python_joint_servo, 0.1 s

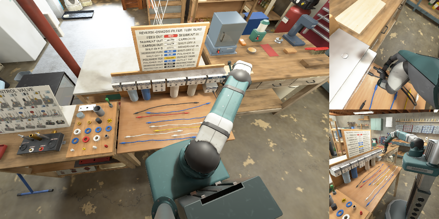R joints 50 74 48 46 61, 541 -514 201, 33 43 -84, -21 -83 -51, 2, tips 18 35 106, 20 57 109, 7 46 63. Torso joints 843. Base. Head -18 58. Camera 5 152 980, 50 -16 -85, -31 -95 0
arm.servo_j([0.870, 1.286, 0.841, 0.803, 1.072])
arm.gripper.move(0.002)
arm.move_thumb(0.018, 0.035, 0.106)
arm.move_index(0.020, 0.057, 0.109)
arm.move_middle(0.007, 0.046, 0.063)
torso.move(0.843)
base.move(0.000, 0.000, 0.000)
head.move(-0.314, 1.018)

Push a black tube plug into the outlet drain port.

arm.servo_j([0.863, 1.337, 0.737, 0.871, 1.054])
arm.gripper.move(0.000)
arm.move_thumb(0.020, 0.046, 0.100)
arm.move_index(0.021, 0.045, 0.102)
head.move(-0.315, 1.017)
